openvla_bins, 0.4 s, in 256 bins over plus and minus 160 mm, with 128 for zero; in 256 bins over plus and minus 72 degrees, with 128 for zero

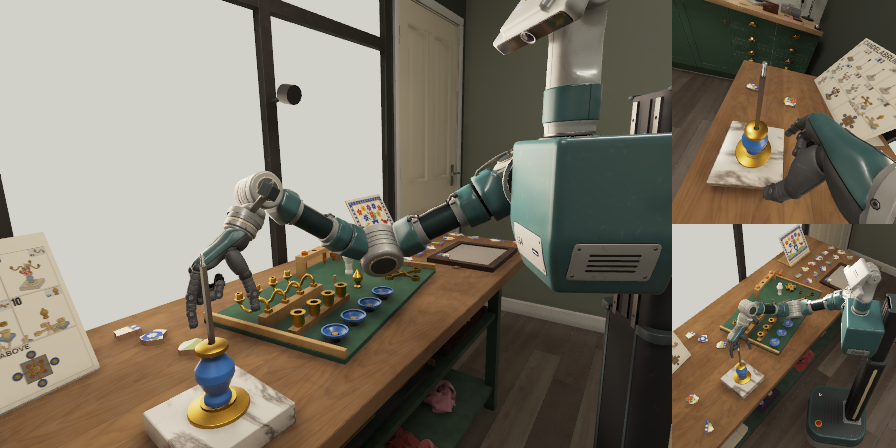R -180 142 598, 23 97 -11, -85 15 -50, 58, tips 15 -3 124, 15 96 125, 6 43 74, -10 40 66, -21 39 60. Base. Camera 399, -4 -98 -19

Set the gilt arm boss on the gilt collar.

147 107 197 128 133 129 152 128 128 128 128 128 128 128 128 128 128 128 128 128 128 128 128 128 128
